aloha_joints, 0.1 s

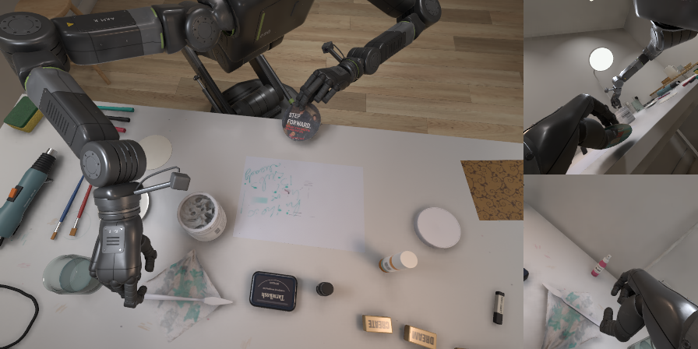R joints 42 109 -23 105 -123 49 -115, 535 -603 863, 28 -20 -94, 75 -56 35, 13, tips 17 27 107, 17 67 108, 6 44 74, -10 40 66, -21 39 59. L joints 73 40 -77 130 -149 1 -151, 375 -101 801, 9 -86 -50, -5 50 -86, 0, tips 15 -42 123, 23 -55 125, 6 -54 125, -10 -41 56, -22 -42 51. Torso joints 81. Camera 689 -434 1381, -35 21 -91, 59 80 -4
[1.279, 0.701, -1.352, 2.271, -2.594, 0.022, -2.630, 0.00, 0.015, -0.042, 0.123, 0.023, -0.055, 0.125, 0.006, -0.054, 0.125, -0.010, -0.041, 0.056, -0.022, -0.042, 0.051, 0.730, 1.898, -0.397, 1.835, -2.145, 0.861, -2.006, 0.14, 0.017, 0.027, 0.107, 0.017, 0.067, 0.108, 0.006, 0.044, 0.074, -0.010, 0.040, 0.066, -0.021, 0.039, 0.059, 0.081]

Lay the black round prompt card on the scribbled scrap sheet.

[1.414, 0.639, -1.357, 2.224, -2.527, 0.054, -2.573, 0.00, 0.016, -0.049, 0.121, 0.022, -0.050, 0.123, 0.006, -0.049, 0.123, -0.010, -0.043, 0.056, -0.021, -0.041, 0.051, 0.729, 1.898, -0.397, 1.835, -2.145, 0.861, -2.006, 0.14, 0.017, 0.027, 0.107, 0.017, 0.067, 0.108, 0.006, 0.043, 0.074, -0.010, 0.040, 0.065, -0.021, 0.040, 0.059, 0.081]
